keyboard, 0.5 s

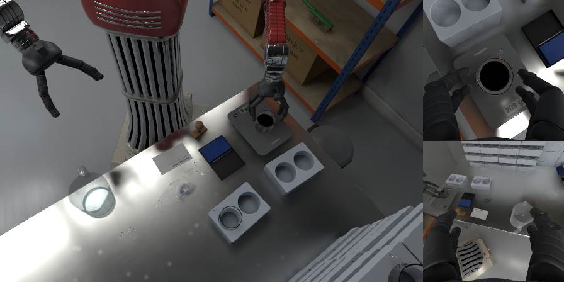R -317 728 491, 60 66 -45, -63 5 -77, 126, tips 18 -74 147, 18 74 147, -18 74 147, -18 -74 147. L 258 1014 616, 2 91 -42, -100 0 -5, 84, tips 18 50 146, 18 -50 146, -18 -50 147, -18 51 147. Camera 1098, 5 89 44, 100 -5 0

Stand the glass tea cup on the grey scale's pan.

L> d16 r70 w12 k8
